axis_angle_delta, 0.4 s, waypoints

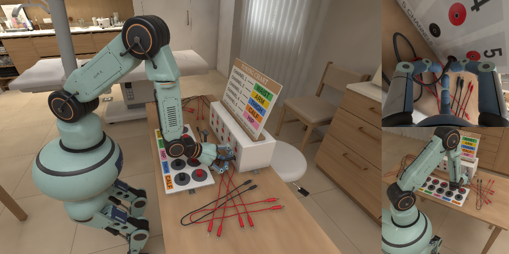R 505 -174 40, 85 1 -53, 27 -87 42, 20, tips 0 -17 132, 16 9 133, -16 9 132. Base. Camera 232 -704 612, 18 80 -57, 97 -24 -2

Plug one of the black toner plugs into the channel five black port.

position: 0.0 0.0 0.0; rotation: 0.46 0.88 0.07 0.1; gripper: 0.9; thumb: 0.0 0.5 0.0; index: -0.5 -0.3 0.0; middle: 0.4 -0.2 0.0
base: 0.0 0.0 0.0
